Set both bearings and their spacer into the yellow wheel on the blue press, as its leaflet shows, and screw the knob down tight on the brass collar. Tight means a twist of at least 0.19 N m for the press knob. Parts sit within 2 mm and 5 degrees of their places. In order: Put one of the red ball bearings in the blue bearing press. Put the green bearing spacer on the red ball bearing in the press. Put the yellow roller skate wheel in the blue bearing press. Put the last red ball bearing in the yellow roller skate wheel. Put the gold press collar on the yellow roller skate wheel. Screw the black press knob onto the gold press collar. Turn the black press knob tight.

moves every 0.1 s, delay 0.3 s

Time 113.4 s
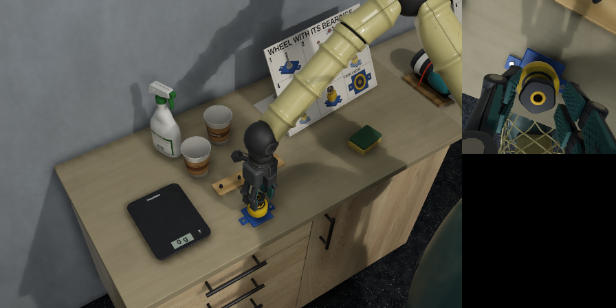C548 R517791471500600500569500572051e602660516

R500500500500446500500
R500500499500447500500
R500500499500447500500
R500500500500447500500
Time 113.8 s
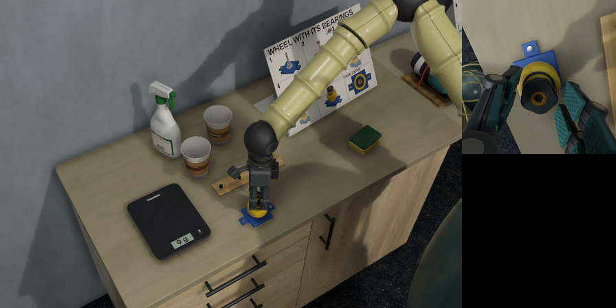C548 R517791471500600500493500600051e604671527

R500500500500448500500
R500500499500448499500
R500500499500447499500
R500500500500447500500
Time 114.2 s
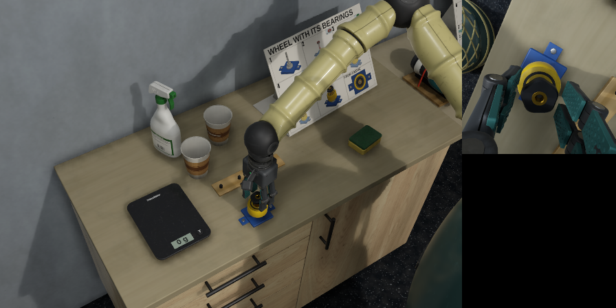C548 R518791471499600500424499565051e606679533

R500501500500447500500
R500500500500447500500
R500500500500448499500
R499500499500448499500
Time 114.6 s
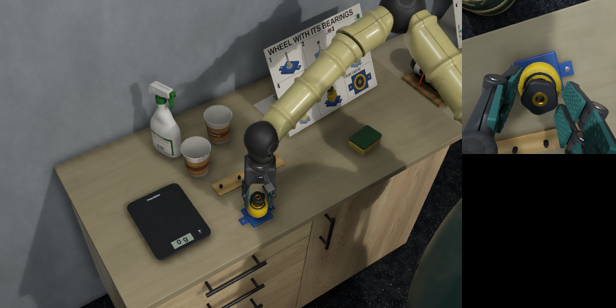C548 R518791471500600500400500491051e607687538

R500500499500447500500
R500500499499447500500
R500500500500449500500
R500500500500453500500
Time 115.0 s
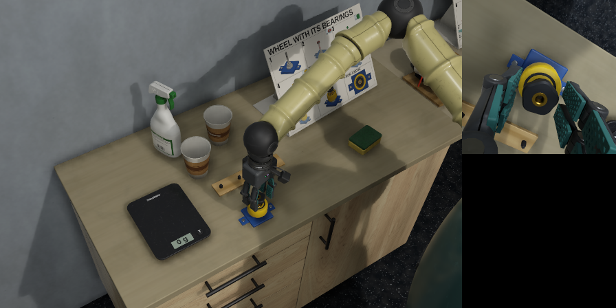C548 R517791471500600500436500423051e607693540

R500500500500466500500
R500500500500484500500
hold
hold
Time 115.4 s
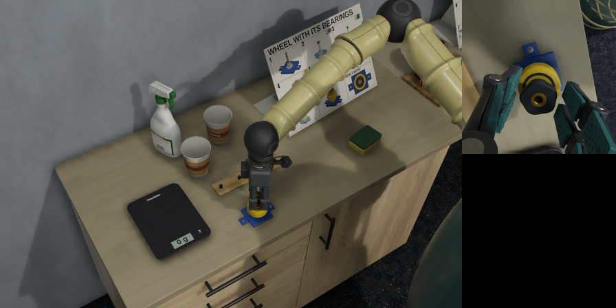C548 R517791471500600500503500400051e608698543

R500500499500500500477
hold
hold
hold
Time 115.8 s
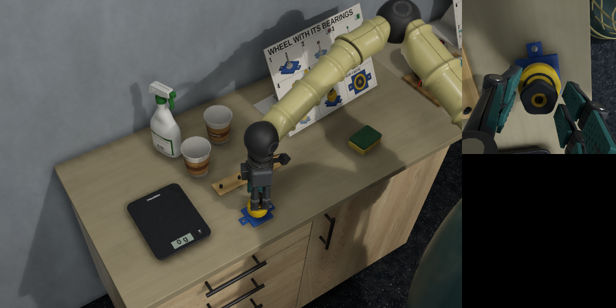C548 R517791471500600500511500401051e608698543

hold
hold
R500500500500510500500
R500500500500527500500
R500500500500542500500
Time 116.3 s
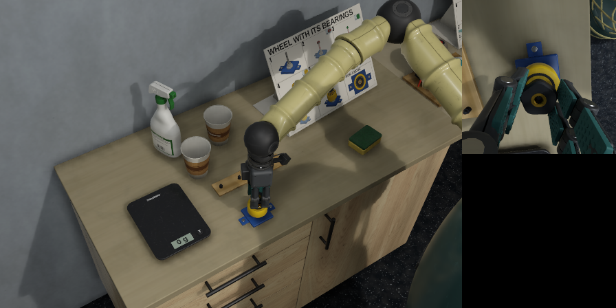C548 R518791471500600500511500401037e608698543

R500500500500549500500
R500500500500552500500
R500500500500553500500
R500500500500553500500
